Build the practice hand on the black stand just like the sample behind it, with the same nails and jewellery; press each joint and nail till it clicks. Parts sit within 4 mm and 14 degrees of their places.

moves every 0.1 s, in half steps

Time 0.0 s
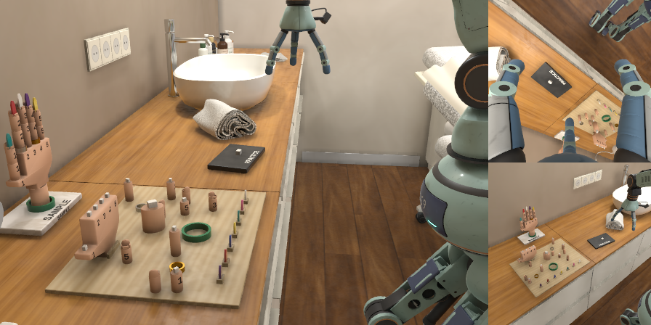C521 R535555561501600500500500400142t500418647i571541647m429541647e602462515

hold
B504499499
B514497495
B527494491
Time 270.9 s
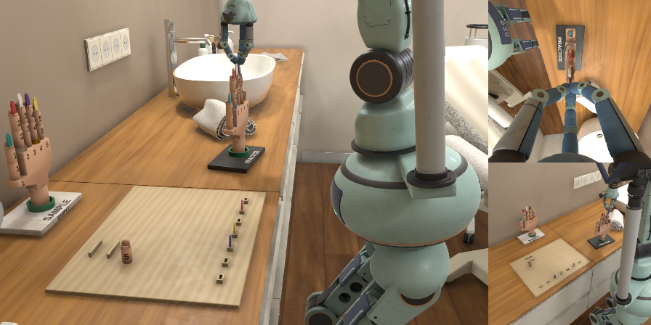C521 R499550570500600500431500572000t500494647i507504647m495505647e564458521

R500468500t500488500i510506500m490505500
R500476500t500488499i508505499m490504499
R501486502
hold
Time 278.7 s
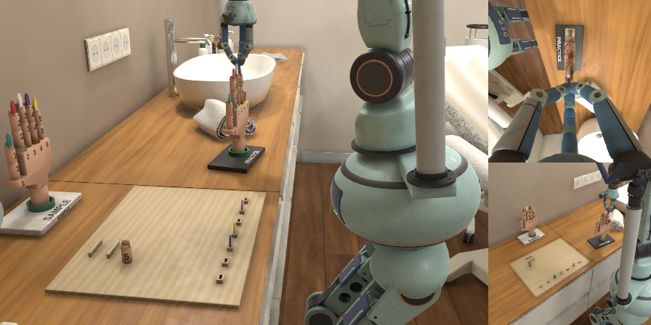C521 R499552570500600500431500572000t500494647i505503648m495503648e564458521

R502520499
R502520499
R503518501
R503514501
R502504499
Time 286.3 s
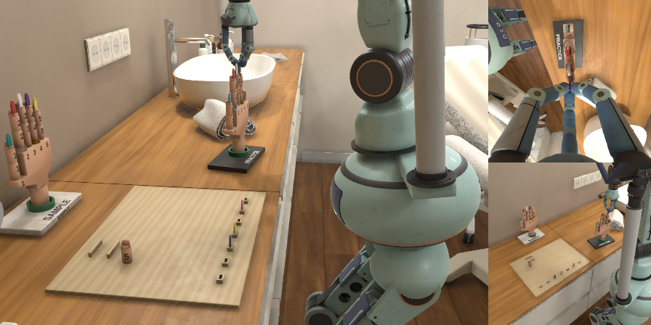C521 R499553571501600503437498577000t500492647i507505647m494503646e564458521

R500510500
R500506500
hold
hold
hold
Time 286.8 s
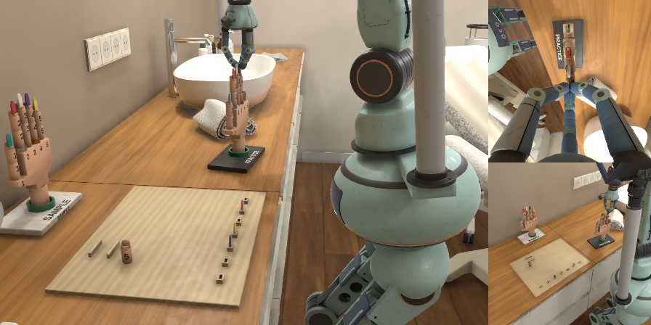C521 R499554571501600503437498577000t500492647i507505647m494503646e564458521

Rt500504498i496496497m501499499
Rt500501500i499500500m501500500
Rt500498500i502501500m498501500
Rt500495500i504502500m496502500
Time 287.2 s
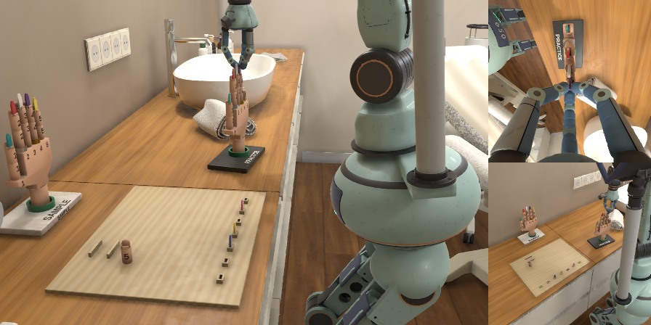C521 R499554571501600503437498577003t500490647i508506647m493504646e564458521

Rt500492499i507503499m492504500
hold
Rt500497500i504501500
Ri501500500
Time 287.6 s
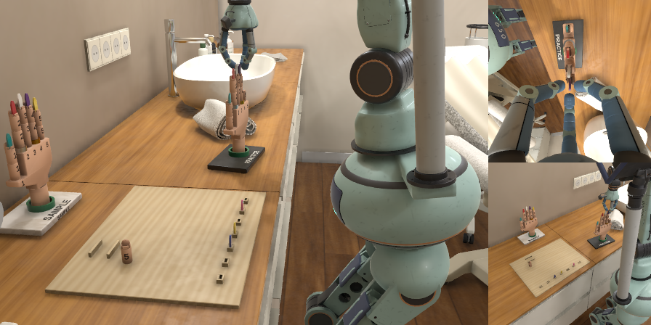C521 R499554571501600503437498577016t500483647i514509647m486507646e564458521

R500494500500502500500
R499484498
R498478496498500501500
R498476494494500502500
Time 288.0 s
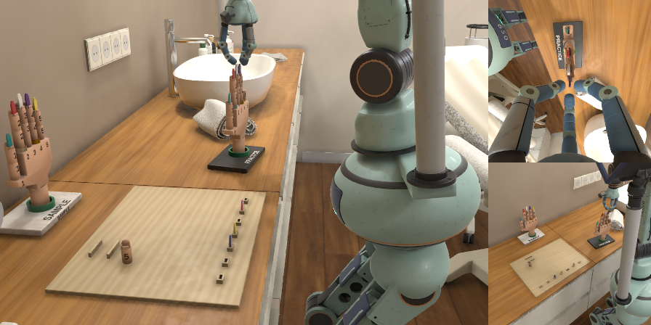C521 R499551570500600502437499578016t500484647i514508647m486507646e564458521

R496482495494500500500
R497492499
R500498500
hold
hold
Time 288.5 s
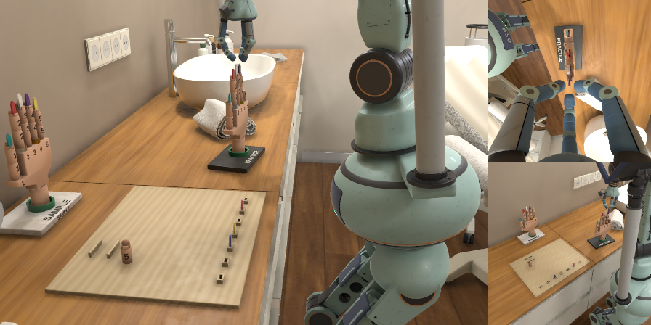C521 R499549570500600500437500578016t500484647i514508647m486507646e565458521

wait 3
Rt500506500i496497500m504498501
hold
Rt500506500i496497500m504498500
Rt500506500i495497500m506497500
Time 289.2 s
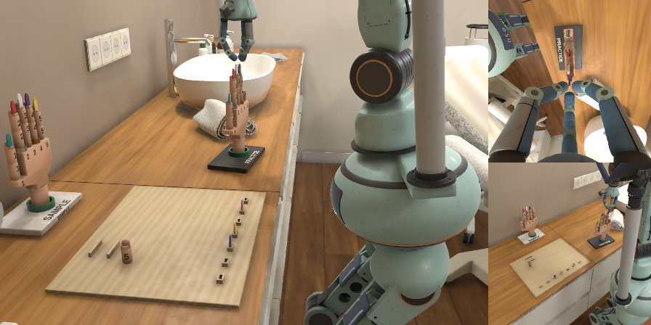C521 R499549570500600500437500578007t500489647i511506647m489506647e565458521

Rt500506500i495497500m506497500
Ri495497500
R500502500t500502499i498499499m503498499
R500504500t500506497i494496496m507496496
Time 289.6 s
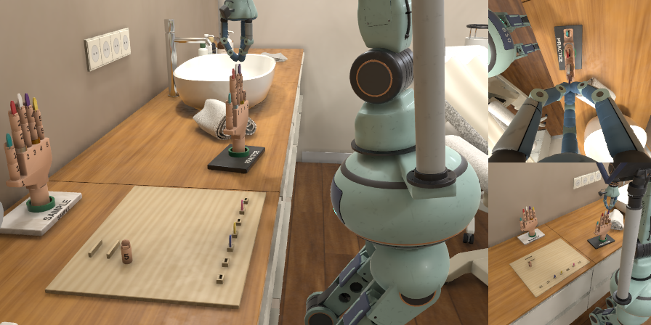C521 R499549570500600500437500578000t500493648i507504648m493504648e564458521

R500510500i494496496
R500516500
R500518500
R500520500
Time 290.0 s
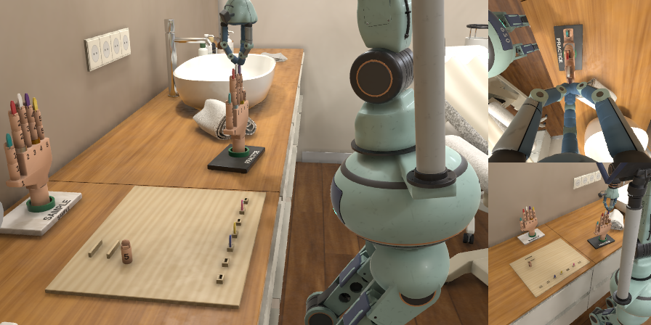C521 R499552570500600500437500578000t500495647i506503646m495504647e564458521

R500520500t500507497i493496496m508495495
R500520500500500500500
R500514500
R500504500
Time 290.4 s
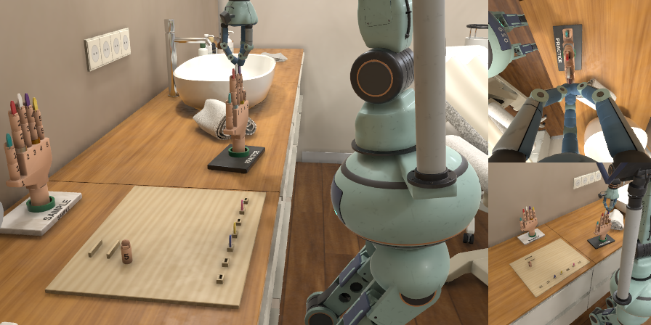C521 R499552570499600500437499578000t500496646i505504646m495505647e564458521

R500492500t500503499i497498499m504497498
R500476500t500500499i499500500m500499500
R500468500t500489499i509505500m491504500
R500474500t500488499m490504499
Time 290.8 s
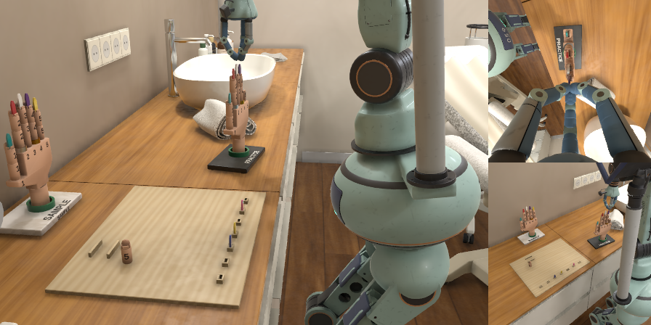C521 R499548570500600500437500578002t500492647i507505646m493506647e565458520

R500484500i508504500
hold
hold
hold
hold
